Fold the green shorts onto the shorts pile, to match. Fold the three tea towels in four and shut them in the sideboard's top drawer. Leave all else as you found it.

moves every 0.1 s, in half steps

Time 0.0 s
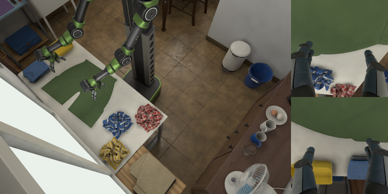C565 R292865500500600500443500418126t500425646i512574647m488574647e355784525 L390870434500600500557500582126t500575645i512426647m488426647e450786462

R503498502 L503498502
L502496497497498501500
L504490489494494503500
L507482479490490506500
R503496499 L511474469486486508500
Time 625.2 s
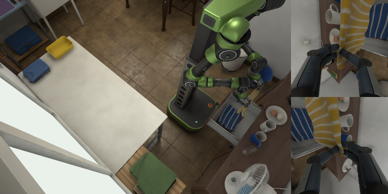C565 R672844390556571457553429453000t500492642i512509645m488509645e565794419 L702844424547570447448571547000t500507642i512491645m488492644e660793528

R500504500 L500504500
R500514500e500516500 L500514500e500516500
R500528500e500530500 L499528502e500530500
R499544502e500544500 L499544502e500544500
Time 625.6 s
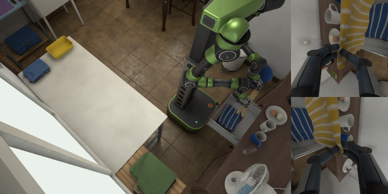C565 R672846390556571457553429453000t500492642i512509645m488509645e565796419 L702846424547570447448571547000t500507642i512491645m488492644e660795528

R499556502e500550500 L499556502e500550500
R499564502e500552500 L500562500e500554500
R498560499e500554500 L500560500e500554500
R498556499e499554502 L500556500e500554500
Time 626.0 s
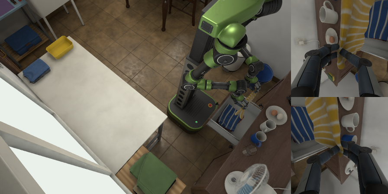C565 R672856390556571457553429453000t500492642i512509645m488509645e565804419 L702856424547570447448571547000t500507642i512491645m488492644e660803528

R498552499e500554500 L499554502e500554500
R499554502e500554500 L499552502e500554500
R499554502e500554500 L499552502e500554500
R499554502e500554500 L499554502e500554500
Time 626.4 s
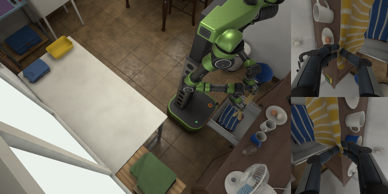C565 R672865390556571457553429453000t500492642i512509645m488509645e565813419 L702865424547570447448571547000t500507642i512491645m488492644e660812528

R498552499e500554500 L499554502e500554500
R498552499e500554500 L500552500e500554500
R498552499e500554500 L500552500e500554500
R499554502e500554500 L500552500e500554500
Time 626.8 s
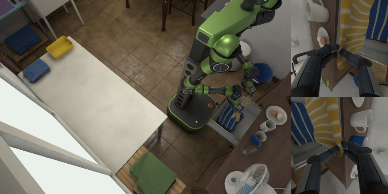C565 R672874390556571457553429453000t500492642i512509645m488509645e565822419 L702874424547570447448571547000t500507642i512491645m488492644e660822528

R499552502e500554500 L499552502e500554500
R499552502e500554500 L499552502e500554500
R500544500e500554500 L499546502e500554500
R498534499e500548500 L500534500e500548500
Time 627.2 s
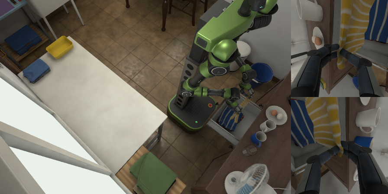C565 R672883390556571457553429453000t500492642i512509645m488509645e565831419 L702883424547570447448571547000t500507642i512491645m488492644e660831528

L500518500
hold
R499502502
R499502502
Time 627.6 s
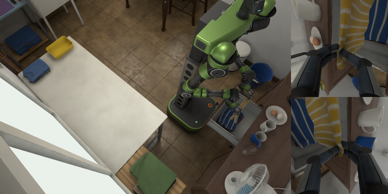C565 R672885390556571457553429453000t500492642i512509645m488509645e565835419 L702885424547570447448571547000t500507642i512491645m488492644e660834528

hold
hold
hold
hold
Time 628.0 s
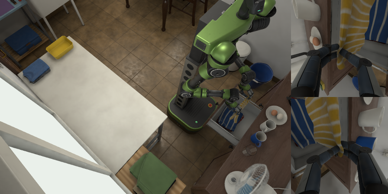C565 R672885390556571457553429453000t500492642i512509645m488509645e565835419 L702885424547570447448571547000t500507642i512491645m488492644e660834528

R500504493498500499500 L499504495498500499500
R499508486496500495500 L498508487496500495500
R500514477495500493500 L500514477492500493500
R499520469492500491500 L499518469492500491500
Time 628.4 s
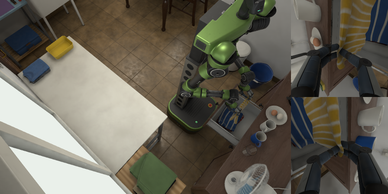C565 R672886388558569456552427455000t500492642i512509645m488509645e564835419 L702886422549568446449573546000t500507642i512491645m488492644e661835527

R502524464490500490500 L502524464490500490500
R504528461489500487500 L504528461489500487500
R509530461487500486500 L506532462487500486500
R510532462487500486500 L509532464487500486500
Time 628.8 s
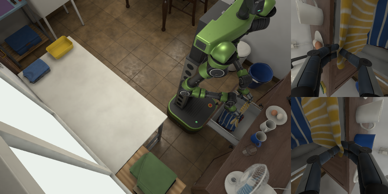C565 R673891381562562452546421459000t500492642i512509645m488509645e563834422 L703891416553562442454579541000t500507642i512491645m488492644e664836525

R514534467487500486500 L512534468486500488500
R517534471486500485500 L516534472486500488500
R521536475486500485500 L519536474486500485500
R523538476487500483500 L523536476486500485500
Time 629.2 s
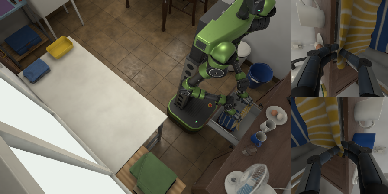C565 R676896376567552447539415465000t500493642i512509645m488509645e565835423 L706896410558552438461585535000t500507642i512491645m488492644e665837522

R525538477487500483500 L525538477484500484500
R524540479485500482500 L525540480484500484500
R523540481484500484500 L524542482485500482500
R523540481486500485500 L523542481487502483500
